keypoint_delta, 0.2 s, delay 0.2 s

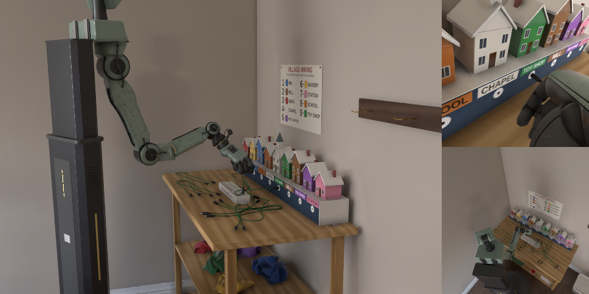R 108 526 2316, 27 93 26, 67 2 -74, 21, tips 22 28 129, 22 85 130, 8 53 89, -13 48 80. Base. Camera 613, 0 17 99, 100 2 0

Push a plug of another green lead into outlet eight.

R482524518496502497494501508t500500500i500500500m500500500r500500500 B500500500
